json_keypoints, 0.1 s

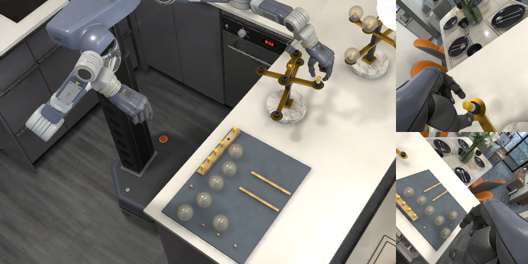R 343 -372 411, 0 0 -100, 99 15 0, 24, tips 15 20 125, 15 74 126, 6 44 75, -10 40 66, -21 40 59. L 734 181 234, 1 0 -100, -100 6 -1, 16, tips 15 -25 125, 15 -68 125, 6 -43 74, -10 -41 65, -21 -39 58. Base. Camera 1045 -1074 1614, -34 49 -80, 87 48 -8
{"right": {"points": [343.9, -371.8, 531.1, 321.8, -375.3, 411.2, 365.2, -368.8, 411.1], "thumb": [15.1, 19.9, 124.6], "index": [15.3, 74.0, 125.6], "middle": [6.4, 43.6, 74.5], "ring": [-9.8, 40.3, 65.9], "little": [-21.0, 39.5, 59.1]}, "left": {"points": [732.5, 180.6, 353.7, 716.2, 182.0, 233.5, 751.7, 179.8, 233.9], "thumb": [15.2, -25.2, 124.7], "index": [15.4, -68.1, 125.4], "middle": [6.2, -43.4, 73.5], "ring": [-10.0, -41.3, 64.8], "little": [-21.1, -38.7, 58.3]}, "base": [0.0, 0.0, 0.000]}

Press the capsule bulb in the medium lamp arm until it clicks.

{"right": {"points": [343.5, -372.1, 531.1, 321.6, -375.6, 411.2, 364.9, -369.0, 411.1], "thumb": [15.8, 20.5, 124.4], "index": [14.4, 74.0, 125.5], "middle": [6.3, 43.5, 74.6], "ring": [-9.9, 39.7, 65.8], "little": [-20.7, 39.5, 59.2]}, "left": {"points": [724.8, 180.4, 367.2, 708.5, 181.8, 247.0, 743.9, 179.5, 247.5], "thumb": [15.4, -25.2, 124.8], "index": [15.5, -67.7, 125.3], "middle": [6.3, -43.5, 73.8], "ring": [-10.0, -40.7, 65.1], "little": [-20.7, -38.8, 58.6]}, "base": [0.0, 0.1, 0.000]}
